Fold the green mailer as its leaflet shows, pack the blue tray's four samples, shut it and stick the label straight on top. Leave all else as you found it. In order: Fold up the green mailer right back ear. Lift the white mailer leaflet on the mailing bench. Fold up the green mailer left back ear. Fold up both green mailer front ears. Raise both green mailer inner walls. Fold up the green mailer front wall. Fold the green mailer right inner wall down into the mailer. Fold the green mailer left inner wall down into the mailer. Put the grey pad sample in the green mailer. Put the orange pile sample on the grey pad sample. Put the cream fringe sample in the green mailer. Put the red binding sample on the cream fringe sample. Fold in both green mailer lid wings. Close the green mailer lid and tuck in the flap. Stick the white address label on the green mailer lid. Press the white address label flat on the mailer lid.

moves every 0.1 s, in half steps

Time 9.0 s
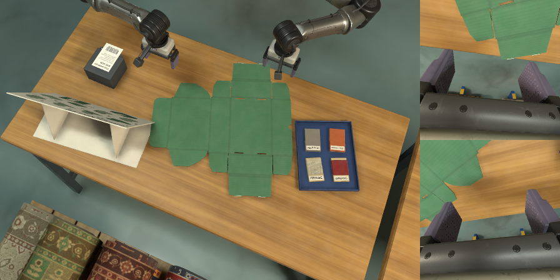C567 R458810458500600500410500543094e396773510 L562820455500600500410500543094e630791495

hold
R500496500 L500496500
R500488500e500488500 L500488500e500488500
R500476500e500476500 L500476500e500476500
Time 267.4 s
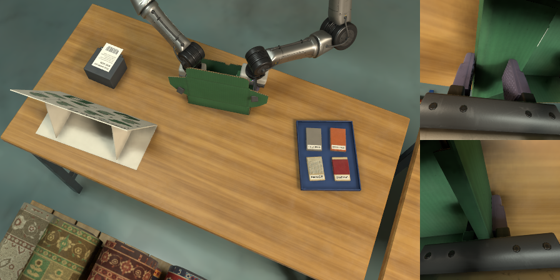C567 R484858463500600500403500522009e435772515 L537847450494600501403494522041e614809485

L503532504495500479500
L503534504
L505538503
L506538501
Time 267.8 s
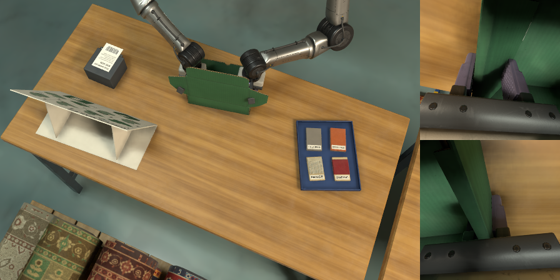C567 R484858463500600500403500522009e435772515 L537853451500600500403500522039e611809484

L506528501
L507518499500500500461
L510510499
L513504498
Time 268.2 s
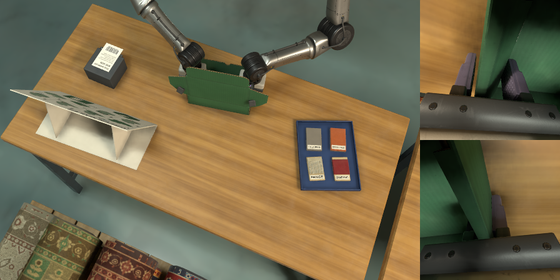C567 R484858463500600500403500522009e435772515 L538856450500600500403500522035e612810485

L513498498
L510496499501500503500
L510496499502500505500
L510498499501500510500
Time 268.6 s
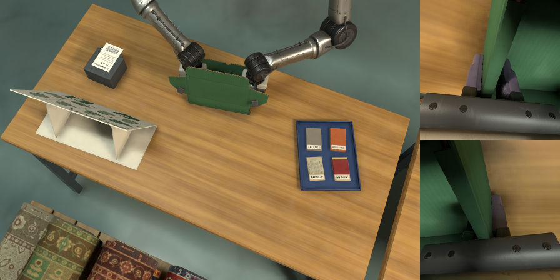C567 R484858463501600500403501522010e435772515 L540856450496600501403496522020e615809486

L508498498503500511500
L506500497502500508500
L505500498500500500500
L504500500498500492500
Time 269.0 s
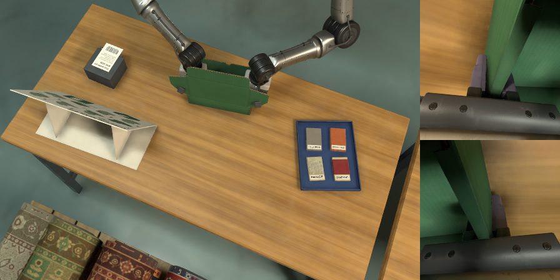C567 R484858463500600500403500522009e435772515 L541856450492600502403492523013e617809487

L505500498496500486500
L505500498496500486500
L503500499499500490500
hold
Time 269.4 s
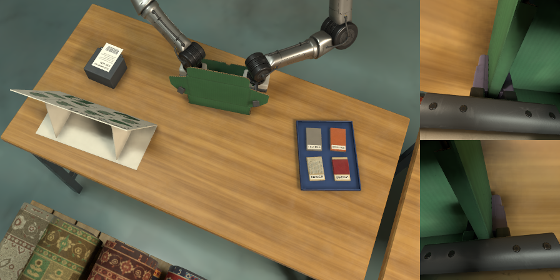C567 R484858463500600500403500522009e435772515 L541856450500600500403500523009e615809485

hold
R496502503502500501520 L500500500500500500497
R496500503
R497496501
R499488502
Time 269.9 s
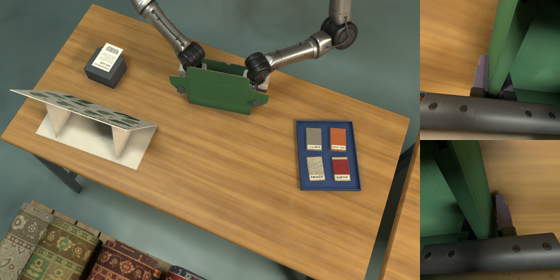C567 R484858463500600500403500523023e435772515 L541856450500600500403500523009e615809485

R500480500 L500504500
R500470500 L500510500
R501448498 L500516500500500500507
R501430498 L500522500
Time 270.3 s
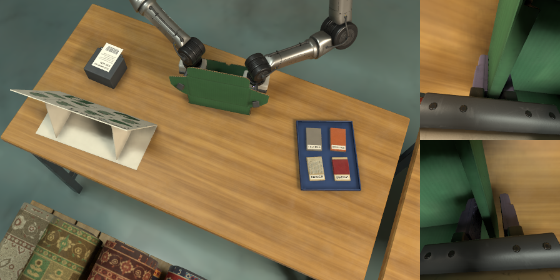C567 R484849463500600500403500522029e432769515 L541857450500600500403500523010e615809485

R494430499500494500500 L499520502500500500507
R488444500500488500504e476462498 L501520503
R484462500500478500500 L501520503
R475478500500468500500 L501522503
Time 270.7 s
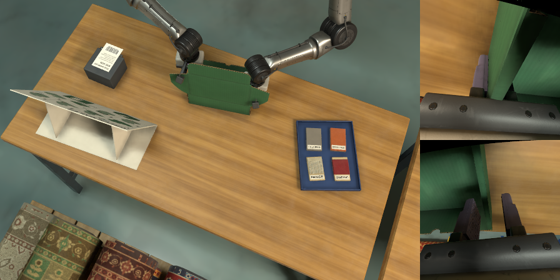C567 R481839463500600500401500511033e427761515 L541859450500600500403500523010e615810486

R470490502500464500500 L501526503
R468492501500462500500 L501528503
R469490499500462500500 L503532504
R469490499502462501500
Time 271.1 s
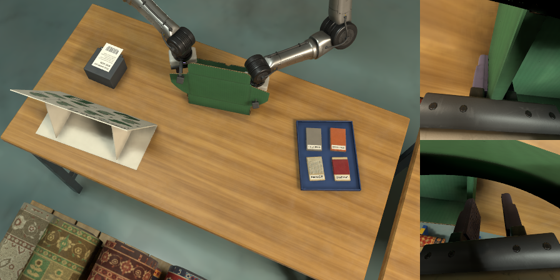C567 R475837463500600500401500484033e424758517 L541859449500600499403500523010e614810486

R468490501502462501500 L503532504
R468490501500462500500
R470490502500464500500e485476506 L503530504
R470490502500464500500 L503526504
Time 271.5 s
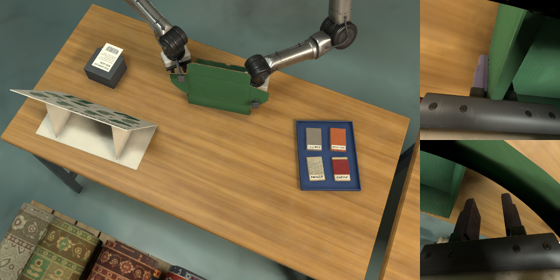C567 R469835462500600500409500458033e421754518 L541859449499600499403500523009e614810486

R468488501500464500500 L503518504
R468490501500462500500 L503510504
R470490500500462500500 L503506504
R472492501502464501500 L501504503
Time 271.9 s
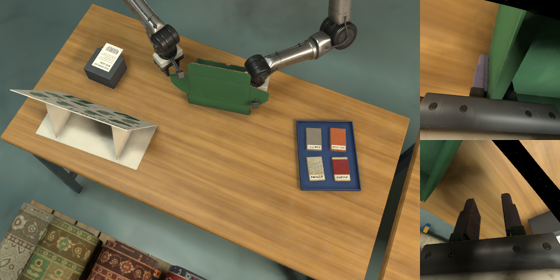C567 R463833462500600500424500435033e418750520 L541858449500600500403500523010e615810486

R478494502502472501500
R486496501500482500500
R493498501
R497500501500498500500
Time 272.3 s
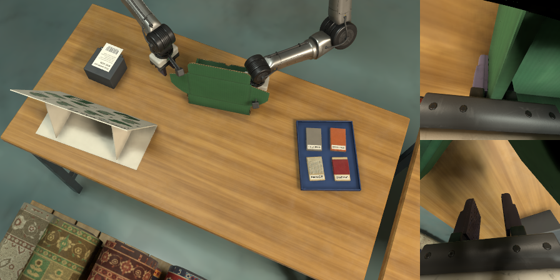C567 R460832462500600500432500427033e417748521 L541858449500600500403500523009e614810486

R500500500
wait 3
R502502501
hold
R502502501
hold
hold
L501502503500500500520
L501500503
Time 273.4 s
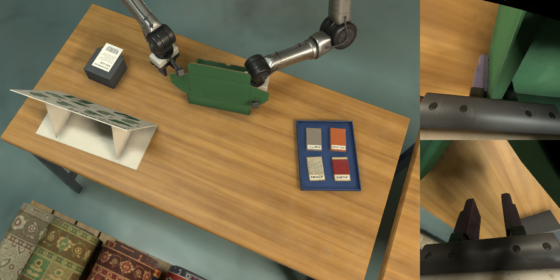C567 R460832462500600500432500427033e417748521 L541858450500600500403500523010e615810486

L503494504
L502488501
L500480500
L500472500
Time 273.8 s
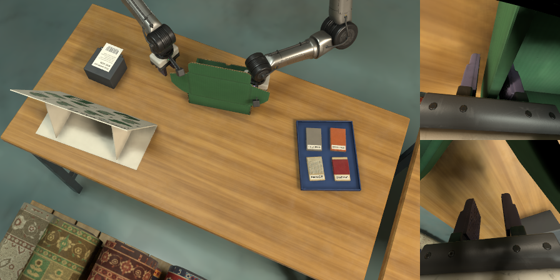C567 R460832462500600500432500427033e417748521 L541855450500600500403500523029e615809486

L500452500
L501434498
L508428493500498500500
L524436486
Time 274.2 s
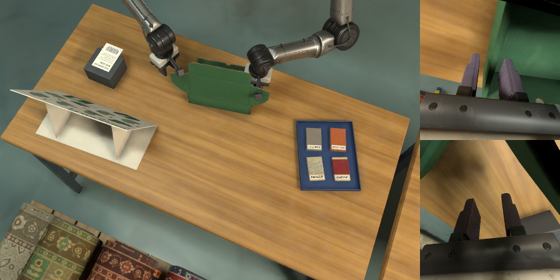C567 R460832462500600500432500427033e417748521 L543842449500600500402500522029e616808484

L550456471501496498500
L577476455501494498500
L591486447500494500500
L592490445500494500500
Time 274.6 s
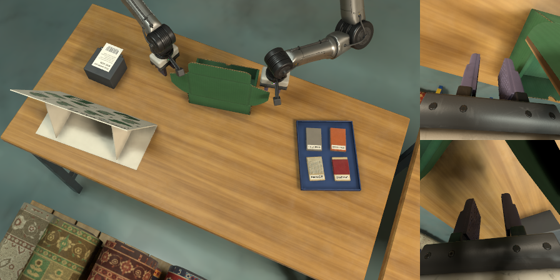C567 R460832462500600500432500427033e417748521 L558837440500600500402500518029e626804481

L587494445500494500500
L585500441500494500540
L582510438500494500540
L577518435500492500540
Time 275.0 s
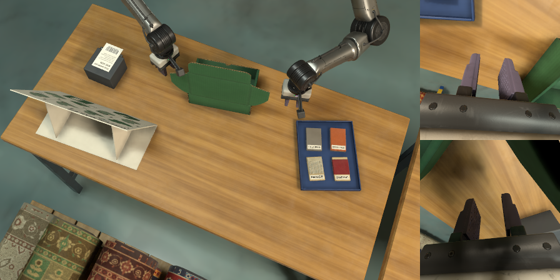C567 R460832462500600500432500427033e417748521 L576838428500600500401500514029e638799479

L571526432500492500540
L568532430500494500540
L567538427498494499540
L563538432498494499500
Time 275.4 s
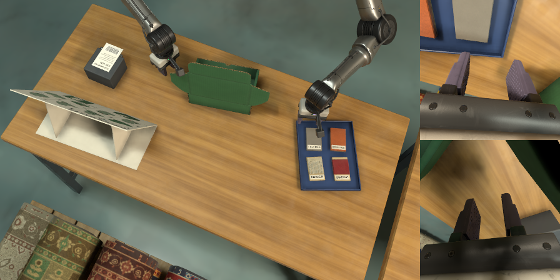C567 R460832462500600500432500427033e417748521 L590845413500600500400500509059e642795476

L548530446500494500500
L531520464500496500500
L514510483
hold
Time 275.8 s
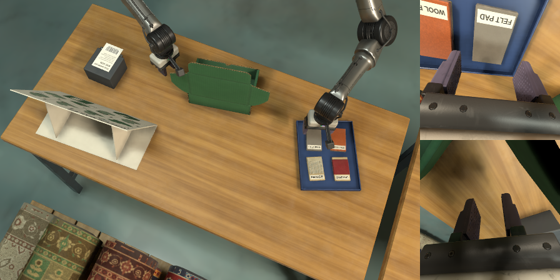C567 R460832462500600500432500427033e417748521 L596848406500600500400500507076e642793474

hold
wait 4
L499502502
hold
hold
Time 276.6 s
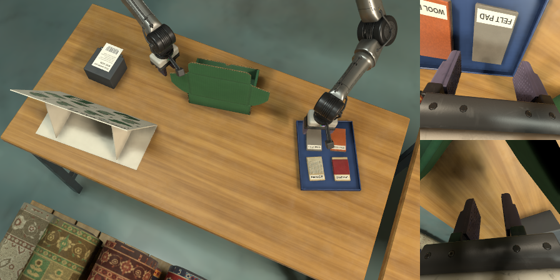C567 R460832462500600500432500427033e417748521 L595849407500600500400500507076e642793474

hold
L499510493
L499524486
L499540481
L500548479498498499493
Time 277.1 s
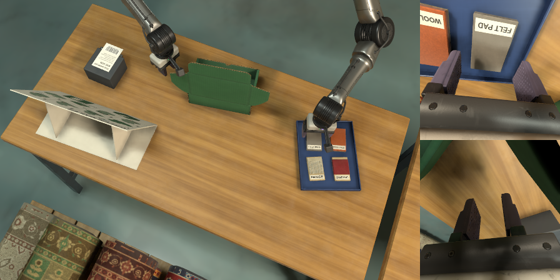C567 R460832462500600500432500427033e417748521 L595853404500600500400500507076e639794473

L500544487
L500532496500500500474
L500516500
L500506500
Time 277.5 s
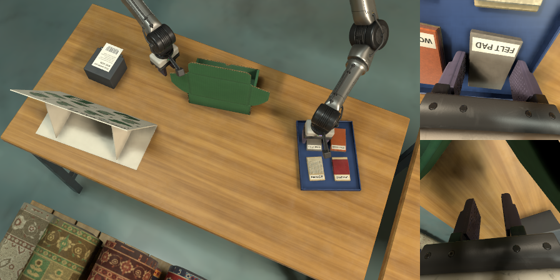C567 R460832462500600500432500427033e417748521 L595860403500600500400500506060e635796472

hold
hold
L500488500
L499472502500500500493
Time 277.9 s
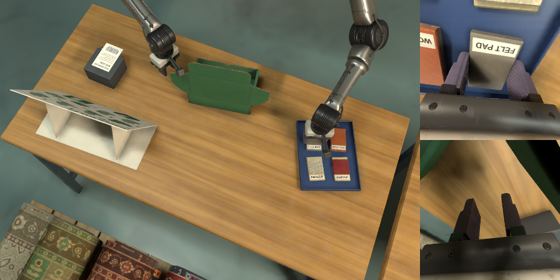C567 R460832462500600500432500427033e417748521 L595859403500600500400500506055e635796472

L499450506500500500504
L493436512
L479436530500502500500
L463448551500504500500
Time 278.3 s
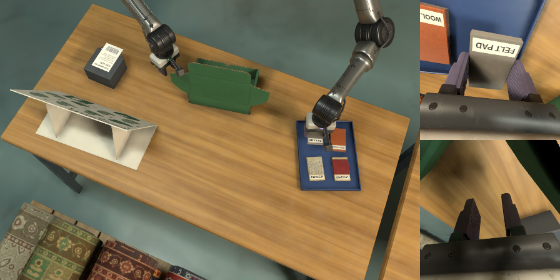C567 R460832462500600500432500427033e417748521 L594849405500600500400500506055e640794473

L449458568500506500500
L440462577503506499500
L433466580503508499500
L432470579502508501500
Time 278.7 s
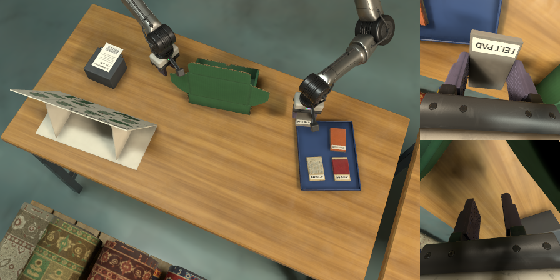C567 R460832462500600500432500427033e417748521 L582839421501600500401501511055e641796477

L428476577502506501500
L424480572500506500500
L418486567500506500500
L415492563500506500500
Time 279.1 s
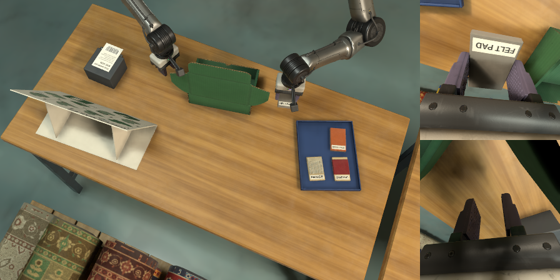C567 R460832462500600500432500427033e417748521 L566835436500600499401500516055e634801480

L410496560502506501500
L408498557
L404500550500504500500
L402502542500504500500e420518497
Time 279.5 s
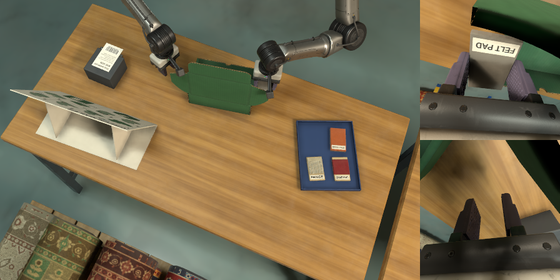C567 R460832462500600500432500427033e417748521 L547834447500600500402500519055e619807482

L399502534500504500500
L399502527
R500500500 L394504524500502500500
L393504521
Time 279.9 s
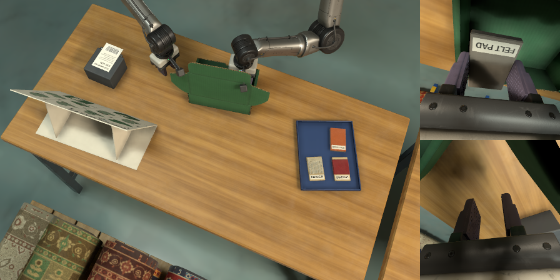C567 R460832462500600500432500427033e417748521 L526835454501600500402501521055e600809481

L394504519499502502500
L399508518501502503500
L423528515
L454552509
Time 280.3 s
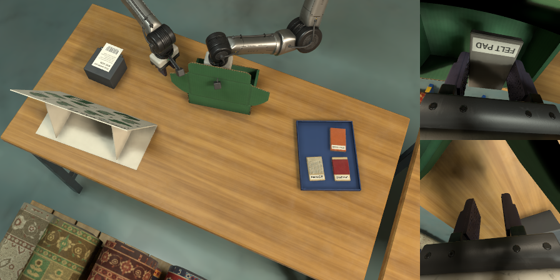C567 R460832462500600500432500427033e417748521 L506838457500600500402500522055e582808482

L482574504
L497584501
L502582501
L502572501
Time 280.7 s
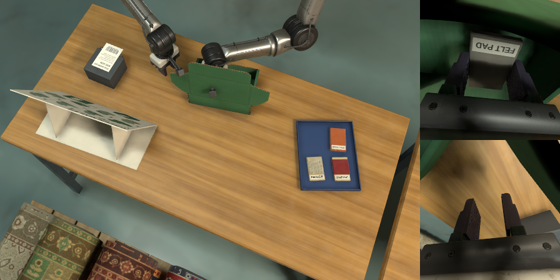C567 R460832462500600500432500427033e417748521 L503854458500600501402500522055e580809485

L502550501e502500501
L503526499
L502508496
hold
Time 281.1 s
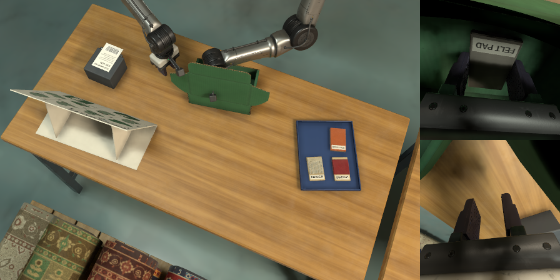C567 R460832462500600500432500427033e417748521 L503860458500600500402500522055e580809485

hold
L500500500
hold
hold
hold
L500500500500500500514
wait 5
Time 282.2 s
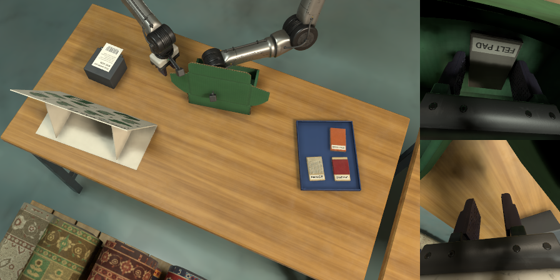C567 R460832462500600500432500427033e417748521 L503860458500600500402500522069e580809485

hold
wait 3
L500490500
L500466500
L500438500
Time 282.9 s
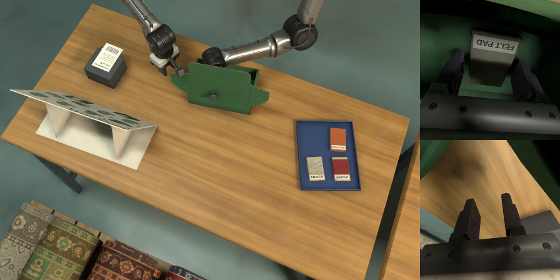C567 R460832462500600500432500427033e417748521 L503858458500600500402500522069e580809485

L501410498
L511404497
L538422493
L568450489
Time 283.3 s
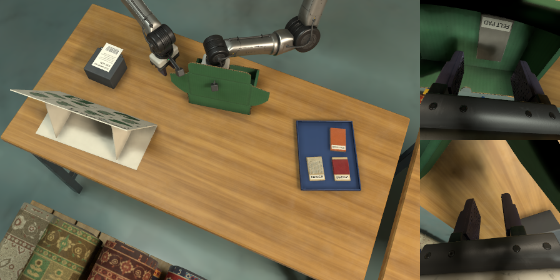C567 R460832462500600500432500427033e417748521 L506840457499600500402499522069e583808482

L593474485
L606486481e595504493
L612492479501498498500e603500495
L613494477e601494498
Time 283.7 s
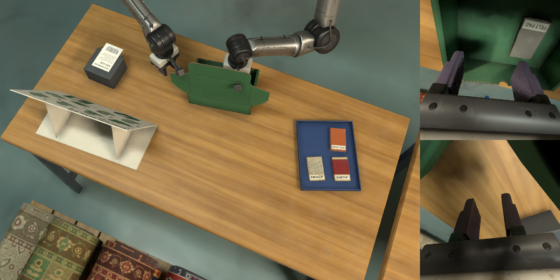C567 R460832462500600500432500427033e417748521 L527835453500600500402500521069e601809481

L608494473501498498500e598490499
L605496466
L603498458500496500500
L600498450
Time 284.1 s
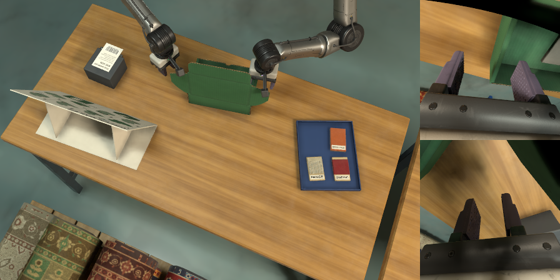C567 R460832462500600500432500427033e417748521 L549834447500600500402500520069e621806481

L597500444500496500500
L594504440498496499500
L594508440499496497500
L593512442501496498507
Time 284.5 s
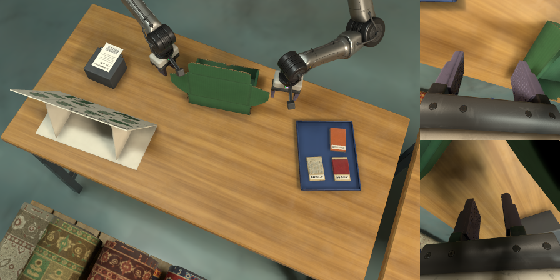C567 R460832462500600500432500427033e417748521 L569835435500600500401500517069e636800480

L594516440500496500500
L593522442500496500500
L594526444500496500500
L594528444500496500500
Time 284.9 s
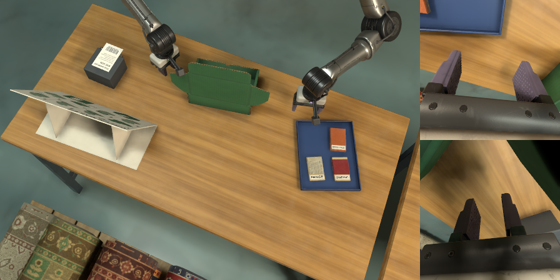C567 R460832462500600500432500427033e417748521 L588839423500600501401500514076e647793479

L594528444498496499500
L594528444498496499500
L592530445500496500500
L584528450500496500500
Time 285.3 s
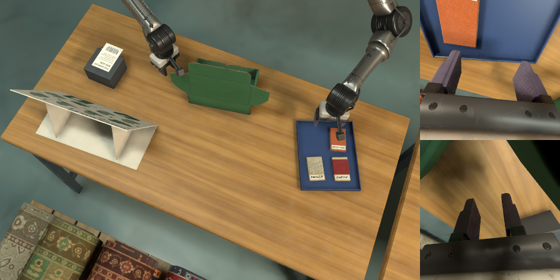C567 R460832462500600500432500427033e417748521 L608845411500600501401500512076e653788478

L564520462498496499500
L539510478
L517506489
hold
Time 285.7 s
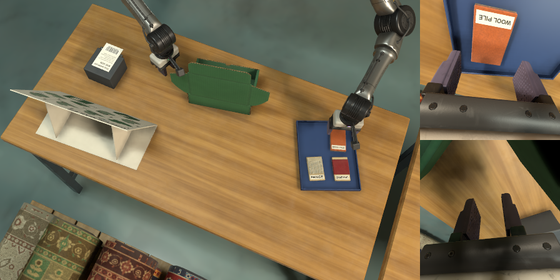C567 R460832462500600500432500427033e417748521 L618848406500600500400500510076e654786477

hold
hold
L500512496
L500526488
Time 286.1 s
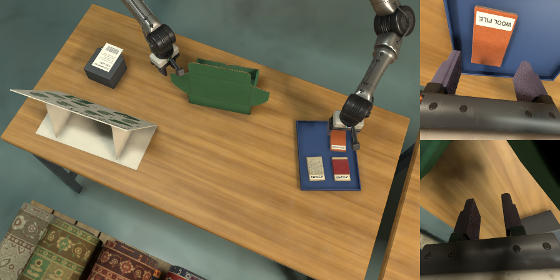C567 R460832462500600500432500427033e417748521 L618849405500600500400500510076e654787477

L499540486
L499548486500500500493
L499544490
L500530496
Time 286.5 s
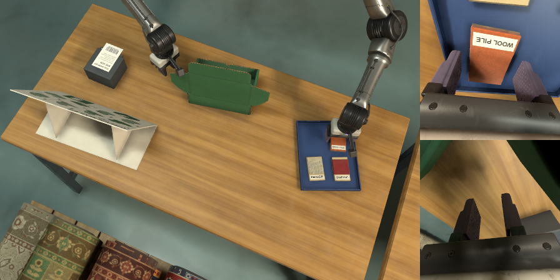C567 R460832462500600500432500427033e417748521 L617858402500600500401500510076e648790475

L501514498
hold
hold
L499500502500500500480
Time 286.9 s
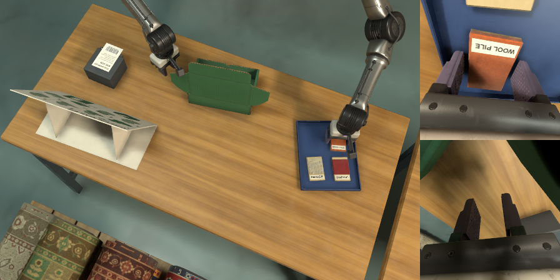C567 R460832462500600500432500427033e417748521 L617860402500600500401500510069e647790475

hold
L500502500
hold
hold
L500502500500500500493
L500502500500500500504
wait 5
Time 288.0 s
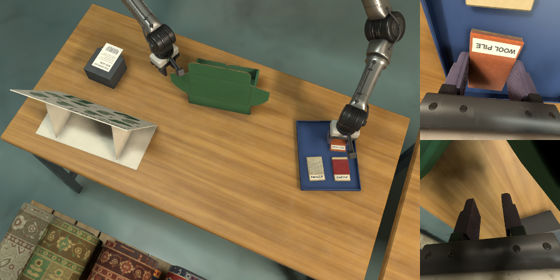C567 R460832462500600500432500427033e417748521 L617860402501600500401501510055e647790475

L500488500
L499472502
L498450504
L492436510
